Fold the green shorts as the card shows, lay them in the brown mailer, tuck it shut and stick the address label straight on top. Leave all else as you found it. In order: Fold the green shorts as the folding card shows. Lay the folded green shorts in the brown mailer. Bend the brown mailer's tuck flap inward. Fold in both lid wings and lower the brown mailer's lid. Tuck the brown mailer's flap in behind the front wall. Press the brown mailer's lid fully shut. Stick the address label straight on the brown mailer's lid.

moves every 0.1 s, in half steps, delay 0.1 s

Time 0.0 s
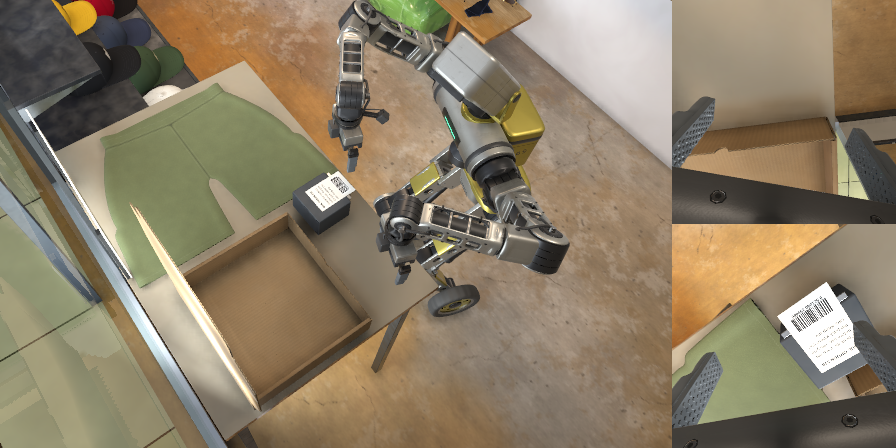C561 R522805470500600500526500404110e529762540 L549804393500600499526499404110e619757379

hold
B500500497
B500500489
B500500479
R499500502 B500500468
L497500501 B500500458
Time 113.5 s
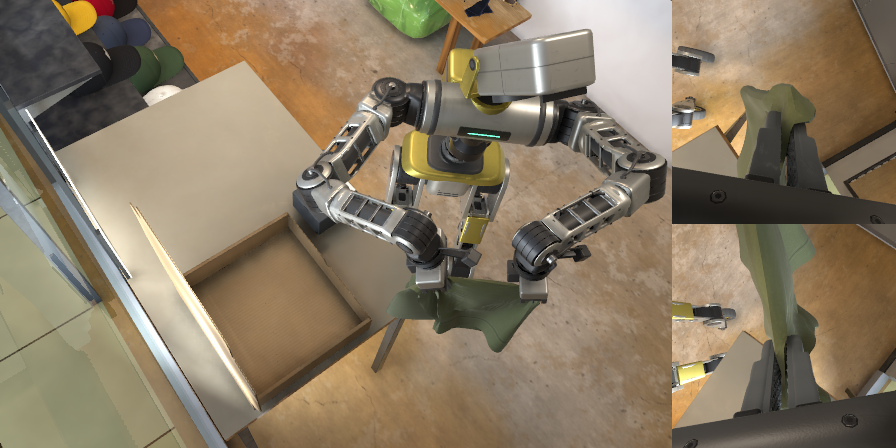C561 R567765363544590495488500401007e506755411 L610765357529596497487500401007e656720400

B508500460
R502498501 B506500471
L504500499500500500500 B503500483
R504498499 L504498499
L504498501 B500500499
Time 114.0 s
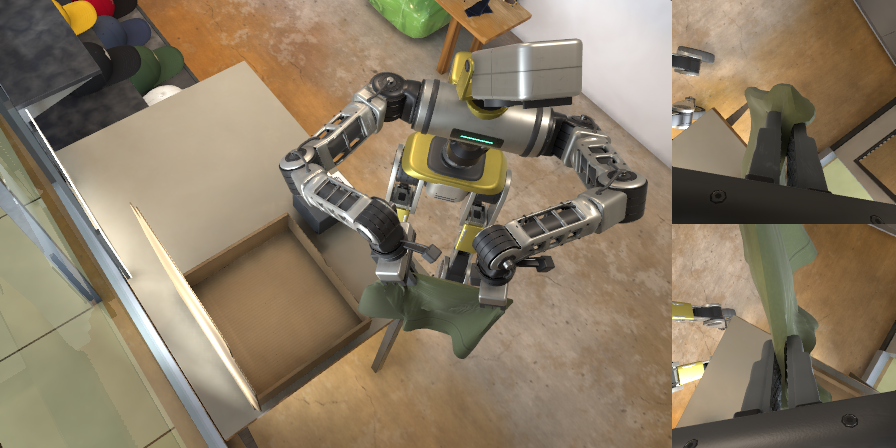C561 R553765364543590490476500403007e497755421 L595765354528596493476500403007e644720389

B501500499
B501500496
B501500494
B502500492
B502500491
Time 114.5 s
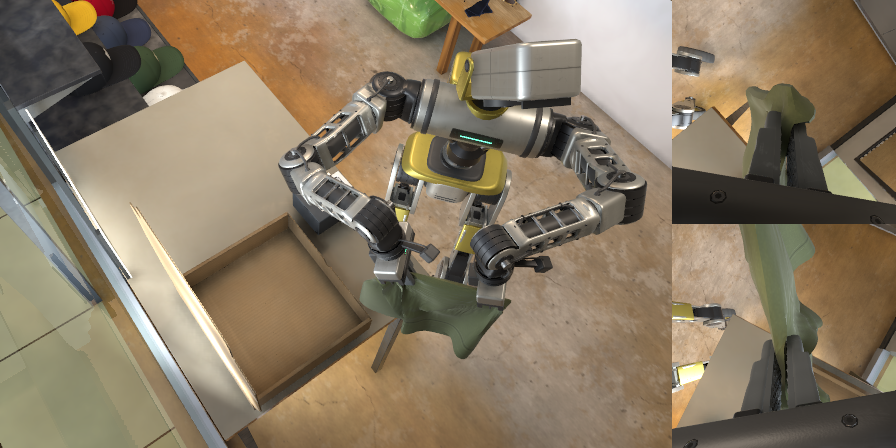C561 R552765364543590489475500403007e497755421 L593765353528596493475500403007e643720388

R498500499 B502500490
B502500489
B503500488
B503500487
B503500486
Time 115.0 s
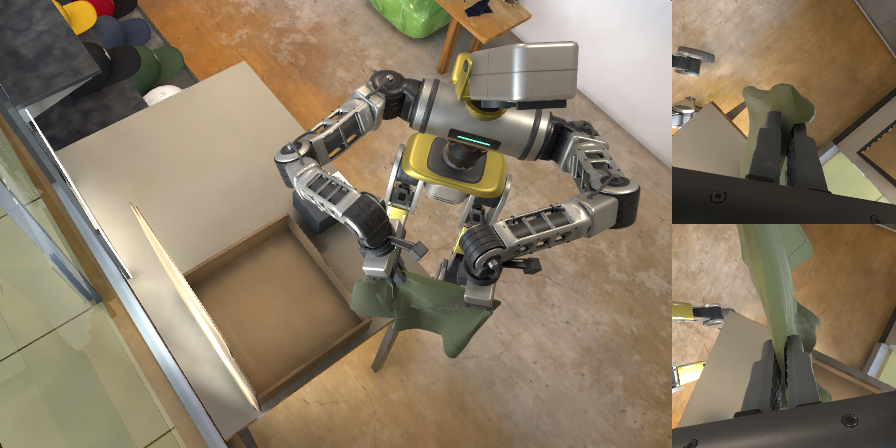C561 R547765365542590487471500404007e494755424 L588765353528596492471500404007e639720385

B503500485
B503500484
B503500483
B504500483
B504500483
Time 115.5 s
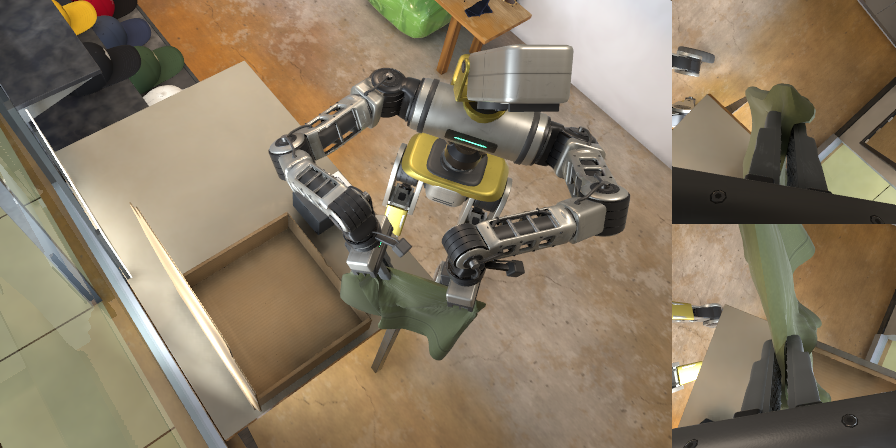C561 R540765367541590485466500406007e491755429 L580765352527596490465500406007e633720382

B504500483
B503500482
B503500482
B504500483
B504500483
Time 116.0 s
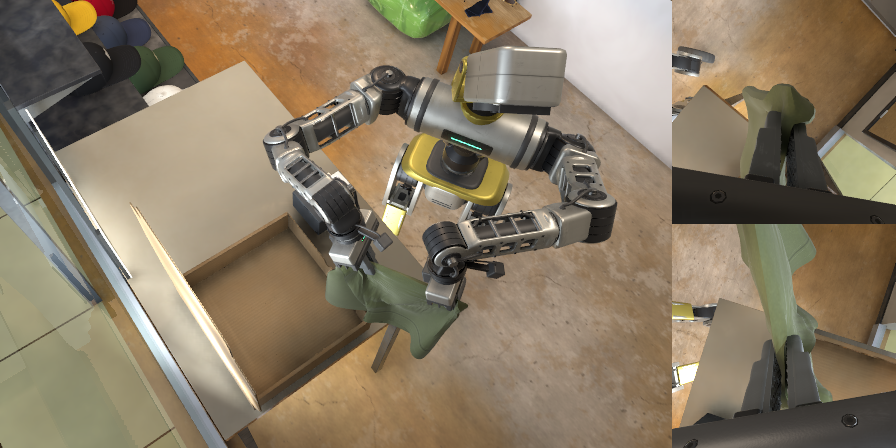C561 R533765370540590482459500409007e487755435 L571765352527596488459500409007e626720378

R500500500 B503500483
B503500484
B503500485
B503500486
B503500487
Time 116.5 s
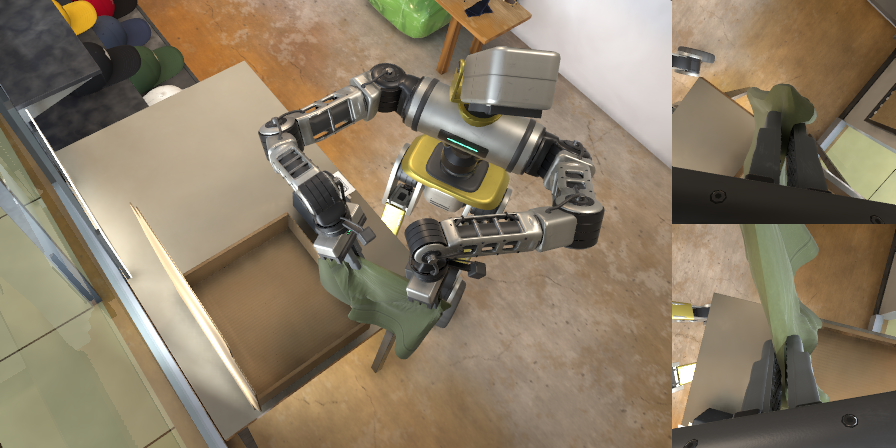C561 R526765372539590480454500411007e484755440 L563765352526596487453500412007e620720375

B503500488
B502500488
B502500489
B502500491
B502500493
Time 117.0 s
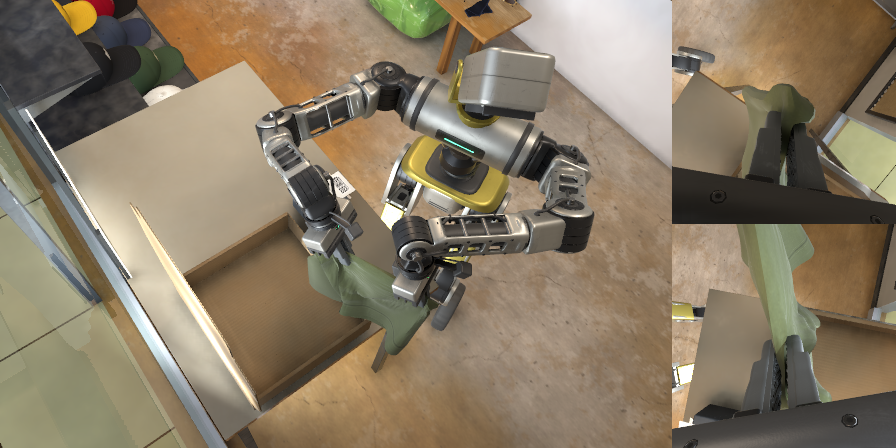C561 R521765374538590478450500413007e482755444 L557765353525596486449500414007e615720373

B501500494
B501500496
B500500497
hold
hold
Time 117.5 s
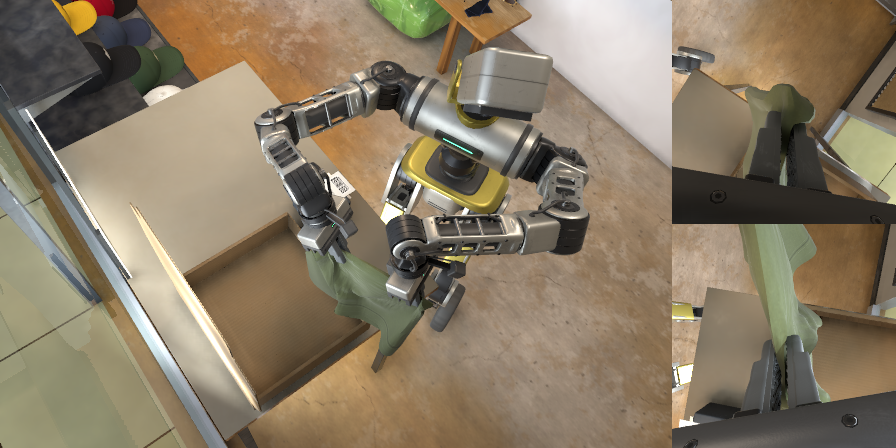C561 R519765375538590477448500414007e482755446 L555765353525596485448500415007e612720372

hold
hold
hold
hold
hold
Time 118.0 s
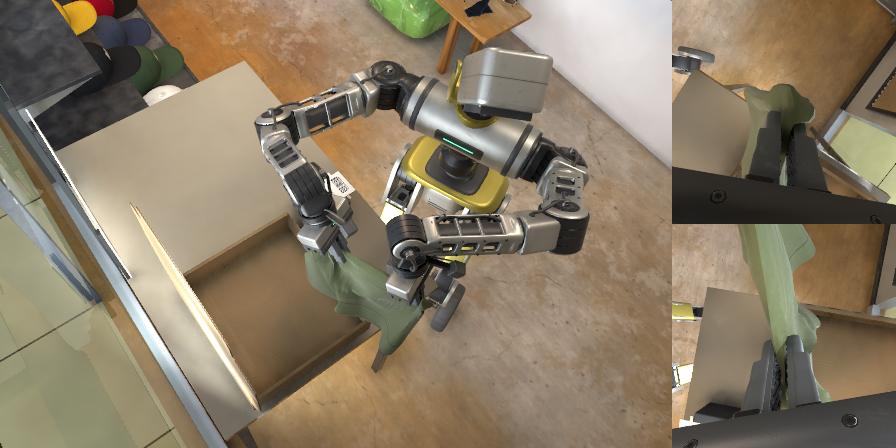C561 R519765375538590477448500414007e482755446 L555765353525596485448500415007e612720372

hold
hold
hold
hold
hold
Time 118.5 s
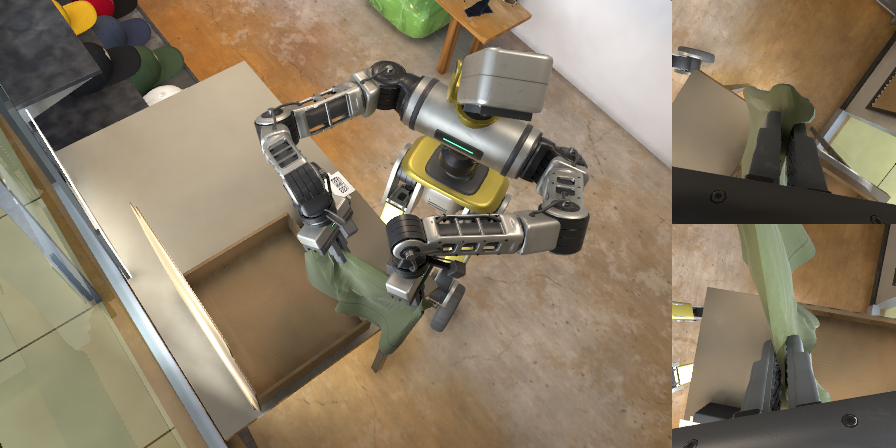C561 R519765375538590477448500414007e482755446 L555765353525596485448500415007e612720372

hold
hold
hold
hold
hold
hold
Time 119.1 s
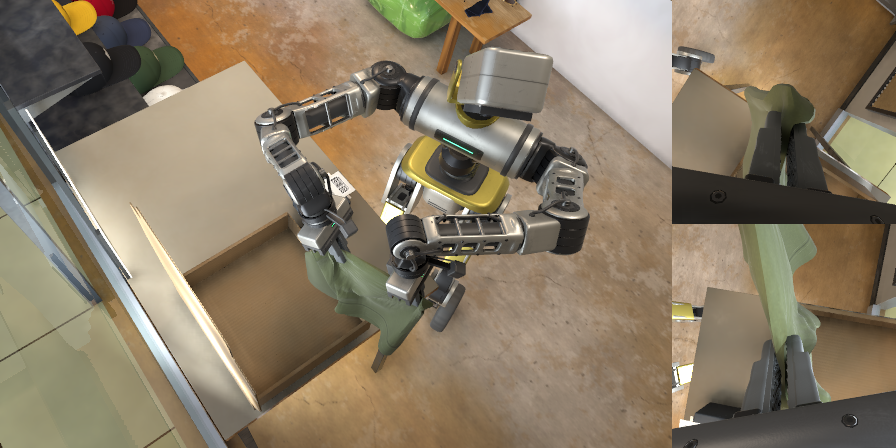C561 R519765375538590477448500414007e482755446 L555765353525596485448500415007e612720372

hold
hold
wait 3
B500500498
B500500489
B500500474
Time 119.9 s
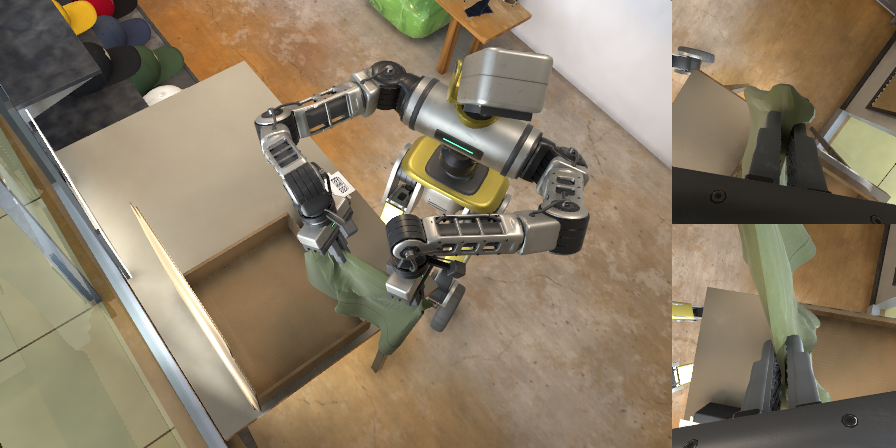C561 R519765375538590477448500414007e482755447 L555765353525596485448500415007e612720372

L497500501 B500500457
R497498503 B500500444
R497498503 L497498503 B500500436
B500500433
R499500502 B500500433
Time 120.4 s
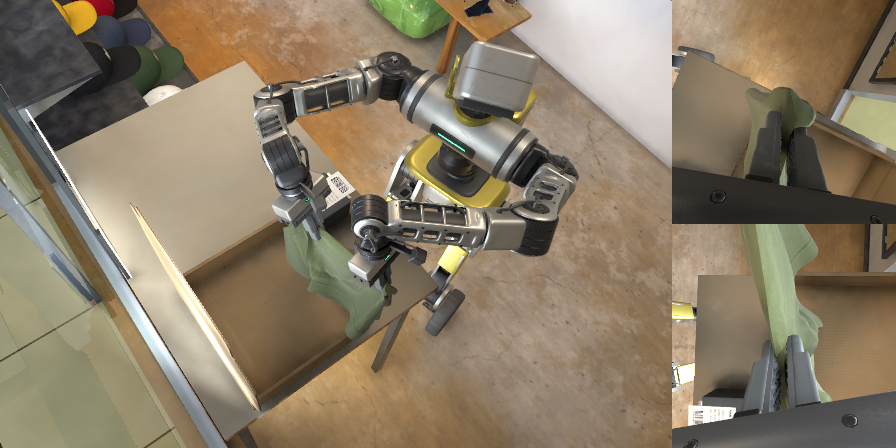C561 R504765390533590471435500424007e480755466 L536765362522596481434500425007e596720371

B500500438
B500500448
B500500462
R503498499 L503500497 B500500478
R503498497
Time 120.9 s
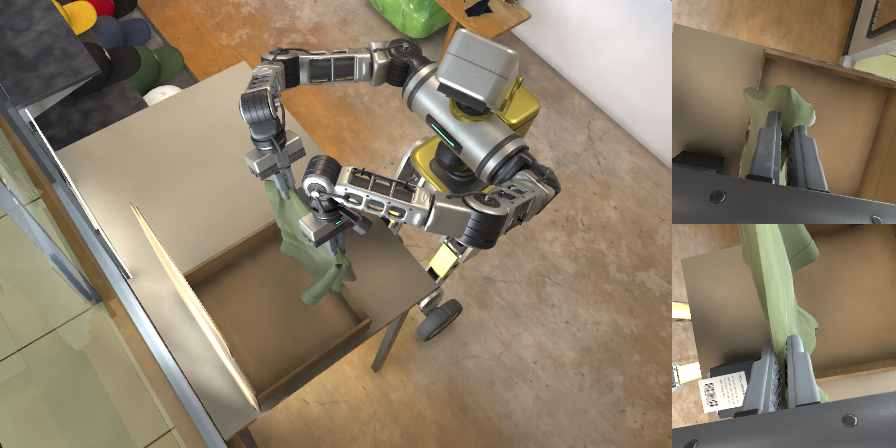C561 R490765412527590465420500440007e482755492 L515765378518596477420500440007e575720374

hold
R501500498
hold
hold
hold
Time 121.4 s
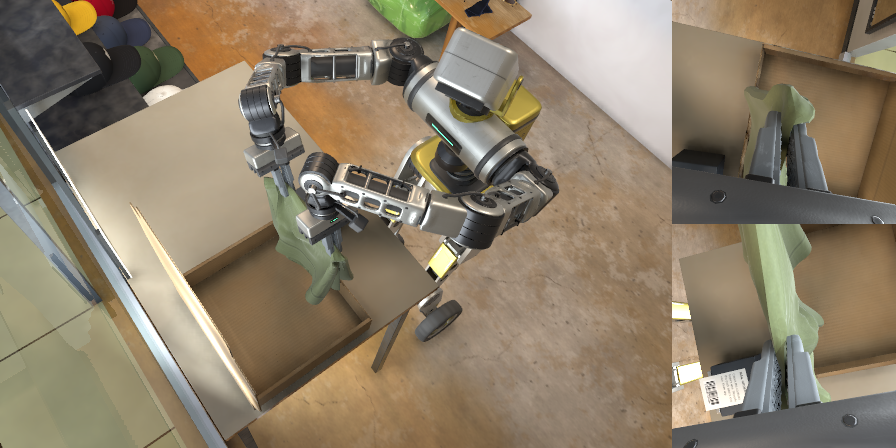C561 R489765413526590464419500441007e482755493 L514765378517596477419500441007e574720374

hold
hold
hold
hold
hold
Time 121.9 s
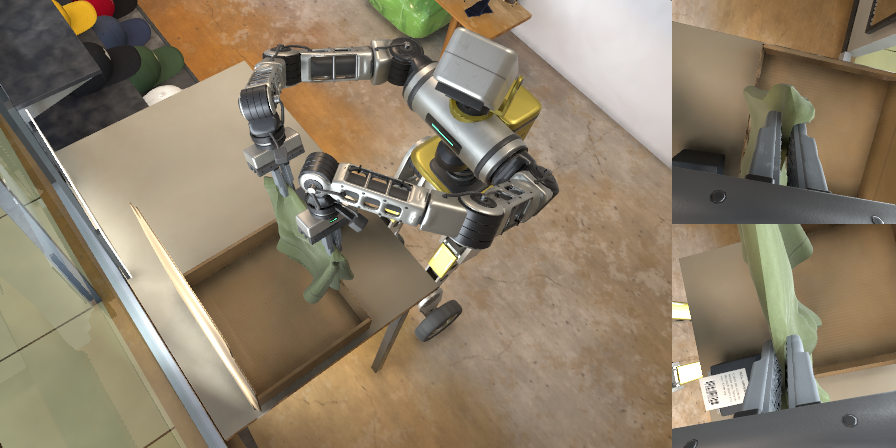C561 R489765413526590464419500441007e482755493 L514765378517596477419500441007e574720374

hold
hold
hold
hold
hold
